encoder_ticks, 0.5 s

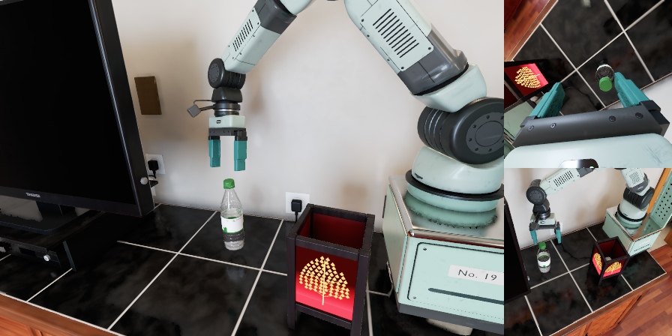R joints -17 35 -31 97 36 61 88, 495 -21 278, -2 24 -97, 88 -45 -13, 94. Camera 211 559 499, 33 -88 -35, -94 -33 -6
1859,2450,1698,3154,2458,2737,3044,94

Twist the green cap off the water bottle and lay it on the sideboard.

1785,2513,1605,3112,2388,2690,3143,94
